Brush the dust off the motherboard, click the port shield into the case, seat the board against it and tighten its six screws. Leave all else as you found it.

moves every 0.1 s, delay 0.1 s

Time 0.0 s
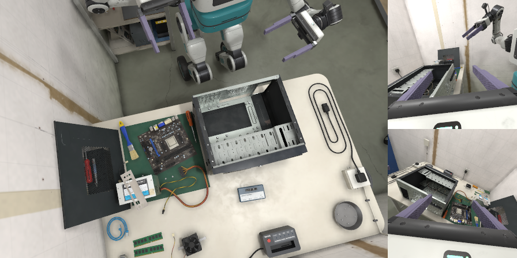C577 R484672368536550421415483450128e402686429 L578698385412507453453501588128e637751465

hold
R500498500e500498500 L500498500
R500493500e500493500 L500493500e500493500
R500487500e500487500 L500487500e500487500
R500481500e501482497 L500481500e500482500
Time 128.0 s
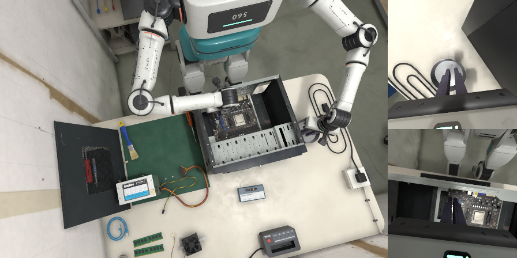C577 R523752336489598516597507525005e456676317 L632766311500600500404500526013e650682382

R494520508 L498515494
R494522508 L498514496
R495519506 L500509498
R495517506 L500505499
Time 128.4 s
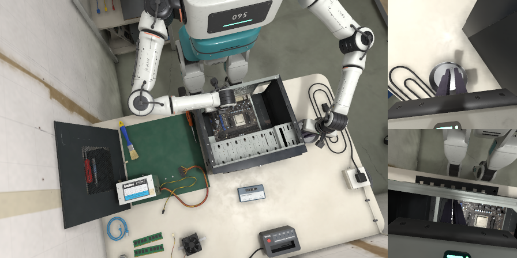C577 R520760339489598516596507525005e455680319 L632772309500600500404499526013e648684379

R496515505
R497512503 L500501500
R498510503
R499506502
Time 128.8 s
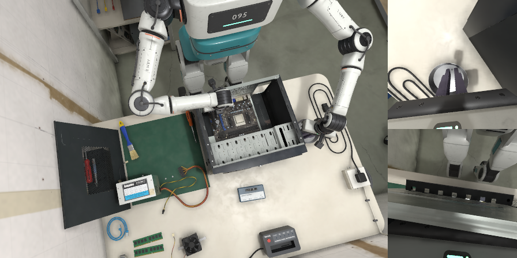C577 R519766341489598516596507525005e454683320 L631772309500600500404500526013e648684379

hold
R500500500
L500500500500500500487
hold
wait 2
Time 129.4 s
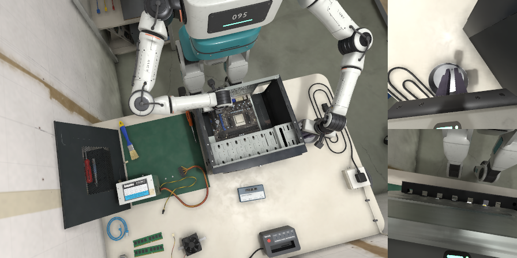C577 R519767341489598516596507525005e454683320 L632772309500600500404500526013e648684379

hold
hold
hold
hold
L500501500
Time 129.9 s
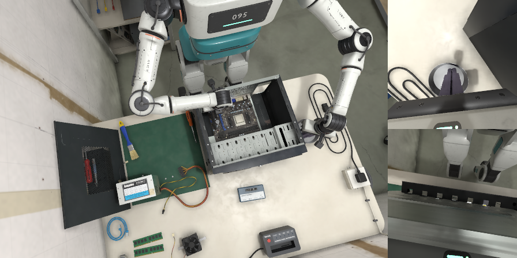C577 R519767341489598516597507525005e454683320 L632772309500600500404500526002e648684379

L500502500
L500502500
hold
hold
R500501500500500500510
R500500500500500500505
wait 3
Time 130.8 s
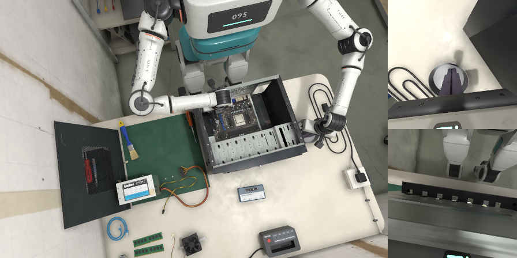C577 R519767342489598516596507525015e454683320 L632772309500600500404500526002e647684379

hold
R501496498 L500496500
R503489496 L500485500
R504484495 L500475500
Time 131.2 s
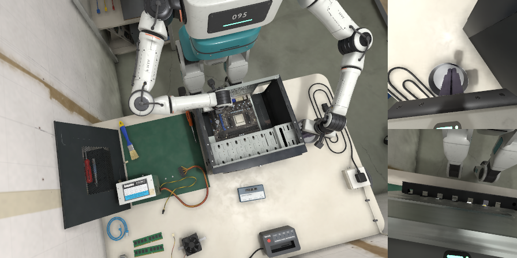C577 R519765341489598516597507525010e454682320 L632771309500600500404500527002e648683380

R504482494 L500472500
R507479490 L500473500
R512476485 L500473500500500500500
R511479486 L500473500
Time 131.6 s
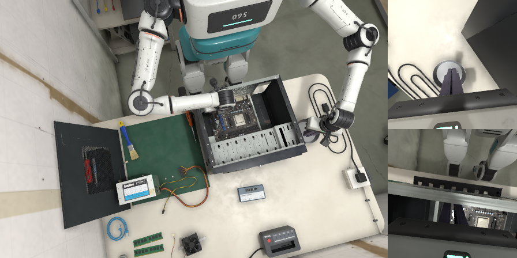C577 R522757337489598516597507525010e456678318 L631759309500600500404500527002e651678381

R507488492 L500473500
R503495496 L500478500
L500488500
L500496500
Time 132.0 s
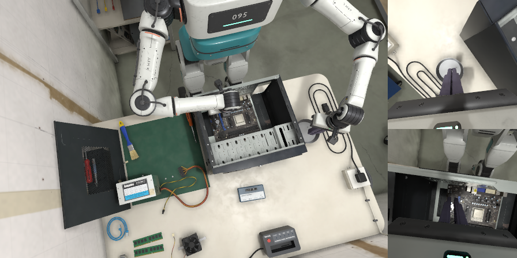C577 R525752334489598516597507525010e458676317 L632749309500600500404500526002e652675381

L500499500
hold
hold
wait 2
R502483498502502499500 L500478500
